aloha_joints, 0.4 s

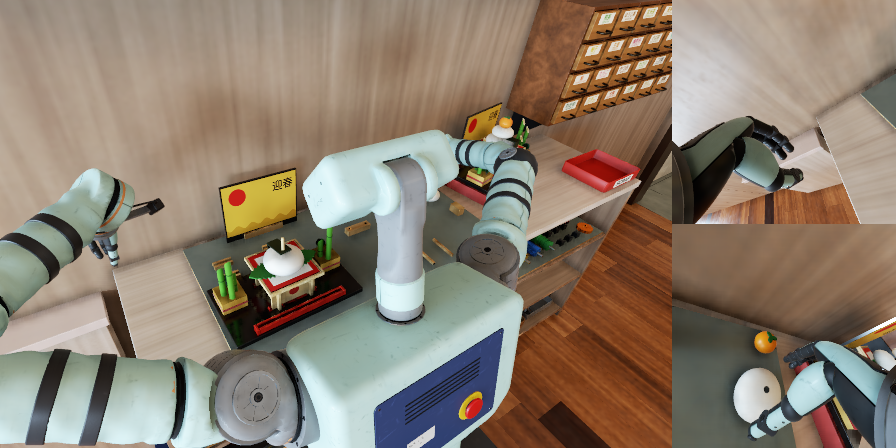R joints 100 84 -115 62 -102 46 -139, 602 -622 864, 0 0 -100, 71 -70 0, 81, tips 13 -9 104, 18 88 105, 4 88 106. L joints 145 98 -115 121 -125 90 -136, 498 329 1055, 0 0 -100, -94 -34 0, 22, tips 13 -22 105, 20 -57 105, 5 -57 105. Torso joints 162. Base. Camera -175 295 1584, 64 -45 -62, -54 -84 5
[2.539, 1.713, -2.000, 2.118, -2.178, 1.570, -2.380, 0.27, 0.013, -0.022, 0.105, 0.020, -0.057, 0.105, 0.005, -0.057, 0.105, 1.737, 1.473, -2.001, 1.079, -1.785, 0.798, -2.430, 1.00, 0.013, -0.009, 0.104, 0.018, 0.088, 0.105, 0.004, 0.088, 0.106, 0.162, 0.000, 0.000, 0.000]

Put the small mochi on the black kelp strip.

[2.538, 1.713, -2.000, 2.117, -2.178, 1.570, -2.380, 0.27, 0.013, -0.022, 0.105, 0.020, -0.057, 0.105, 0.005, -0.057, 0.105, 1.739, 1.469, -2.002, 1.081, -1.791, 0.800, -2.420, 1.00, 0.013, -0.009, 0.104, 0.018, 0.088, 0.105, 0.004, 0.088, 0.106, 0.162, 0.000, 0.000, 0.000]
